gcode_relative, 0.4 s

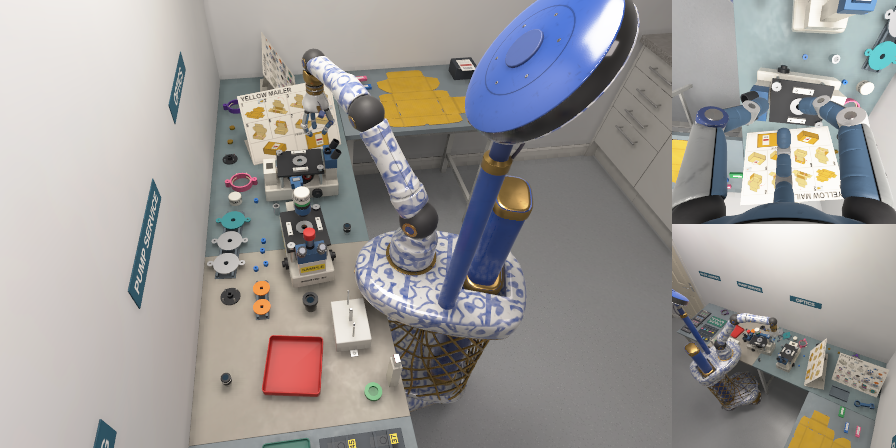R 454 -341 1161, -1 4 -100, 100 -4 -1, 39, tips 0 -28 146, 24 14 146, -23 13 146. Base. Camera 110 885 2093, 14 -65 -75, -98 -22 0

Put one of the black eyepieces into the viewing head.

G91 G1 X9.9 Y109.8 Z12.8 A-0.3 B-0.8 C10.7 S41.9
